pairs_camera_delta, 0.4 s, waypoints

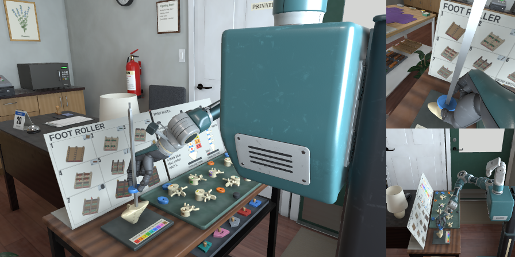R -170 167 816, -27 96 -9, -78 -16 60, 16, tips 15 25 124, 15 67 125, 7 45 62, -10 43 56, -22 42 51. Base. Camera 522, -1 -96 -27

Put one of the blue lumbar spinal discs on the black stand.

position x=+0 y=+49 z=+14 rotation rx=+0.1 ry=+0.6 rz=+0.3 grip=-15 thumb thumb_x=+0 thumb_y=+12 thumb_z=-3 index index_x=+2 index_y=-11 index_z=-3 middle middle_x=+0 middle_y=-1 middle_z=+1 ring ring_x=+1 ring_y=+0 ring_z=+0 little little_x=+1 little_y=-1 little_z=+1 | base forward=+0 left=+0 turn_left=+0.0
